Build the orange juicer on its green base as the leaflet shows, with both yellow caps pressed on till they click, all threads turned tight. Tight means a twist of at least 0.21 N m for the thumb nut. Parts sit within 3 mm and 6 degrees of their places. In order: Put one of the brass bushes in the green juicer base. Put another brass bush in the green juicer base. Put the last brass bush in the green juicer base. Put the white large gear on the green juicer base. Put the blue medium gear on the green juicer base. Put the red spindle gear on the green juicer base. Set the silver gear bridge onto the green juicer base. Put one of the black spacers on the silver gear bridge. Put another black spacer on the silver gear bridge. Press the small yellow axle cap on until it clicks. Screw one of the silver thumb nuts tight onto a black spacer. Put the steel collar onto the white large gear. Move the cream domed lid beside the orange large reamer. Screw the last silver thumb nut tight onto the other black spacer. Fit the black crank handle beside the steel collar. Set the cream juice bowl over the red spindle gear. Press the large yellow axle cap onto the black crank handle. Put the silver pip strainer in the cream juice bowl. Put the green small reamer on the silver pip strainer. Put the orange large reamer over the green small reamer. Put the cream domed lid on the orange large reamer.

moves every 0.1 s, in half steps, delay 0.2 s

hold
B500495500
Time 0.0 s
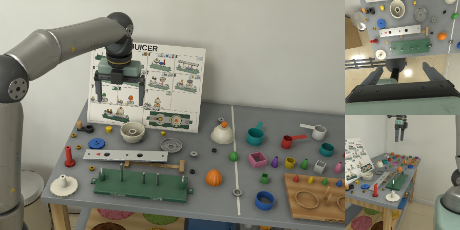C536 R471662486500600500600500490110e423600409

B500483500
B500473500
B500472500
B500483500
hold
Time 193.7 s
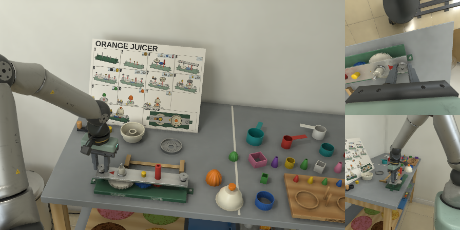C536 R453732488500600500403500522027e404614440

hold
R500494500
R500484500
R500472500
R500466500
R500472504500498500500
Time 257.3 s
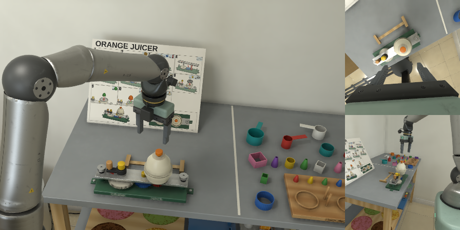C536 R495686476500600500586500449079e436601414

hold
hold
hold
hold
hold
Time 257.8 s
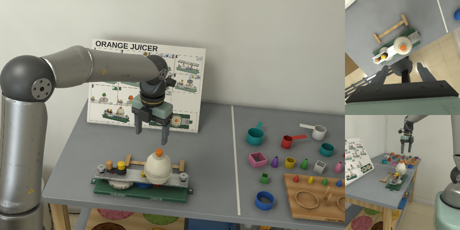C536 R494686475500600500586500449079e435601412

hold
hold
hold
hold
hold
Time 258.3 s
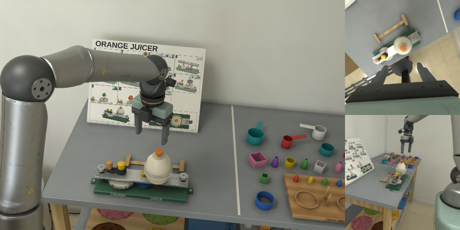C536 R494686475500600500586500449079e435601412

done
